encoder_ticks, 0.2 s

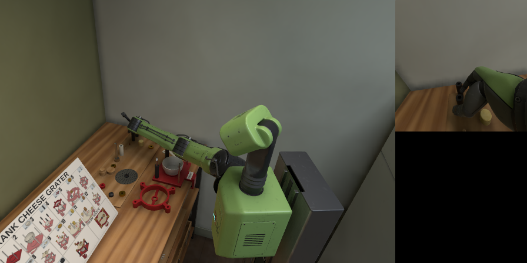R joints 32 57 49 -69 119, 450 -798 944, 48 -43 -77, -67 -75 0, 22, tips 15 21 125, 15 72 125, 7 43 74, -10 40 66. Torso joints 674. Base. Camera 305 544 1849, -13 -82 -56, -99 10 9
2410,2699,2611,1260,3400,22,15,21,125,15,72,125,7,43,74,-10,40,66,674,0,0,2048

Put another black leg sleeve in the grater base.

2405,2695,2602,1274,3402,21,15,21,125,15,72,125,7,43,74,-10,40,66,674,0,0,2048
